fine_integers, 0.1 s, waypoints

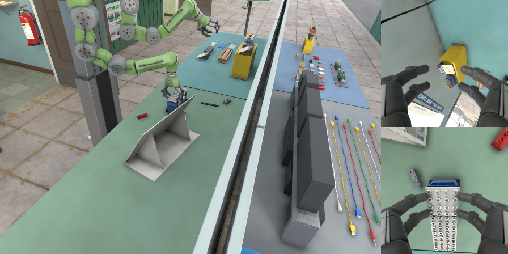R 462 10 102, 6 -1 -100, -100 -1 -6, 52, tips 18 -37 137, 18 32 133, -18 32 133, -18 -37 136. L 560 501 397, 63 39 -67, -77 32 -54, 56, tips 19 36 137, 18 -36 137, -18 -36 137, -18 36 137. Base. Camera 999 -1184 880, -26 75 -61, 93 36 5
46218,957,10235,-22119,21833,-723,5240,1846,-3677,13705,1842,3163,13318,-1842,3167,13299,-1842,-3714,13617,55955,50061,39707,-14610,17845,-1337,5637,1860,3638,13698,1842,-3599,13694,-1842,-3603,13663,-1842,3598,13669,0,0,0

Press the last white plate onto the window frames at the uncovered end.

46146,1143,9835,-22120,21835,-719,3774,1846,-2179,13208,1842,1278,12589,-1842,1282,12571,-1842,-1517,12917,55934,50076,39658,-14601,17884,-1293,5652,1863,3630,13730,1842,-3577,13700,-1842,-3572,13651,-1842,3605,13775,-17,-43,-2
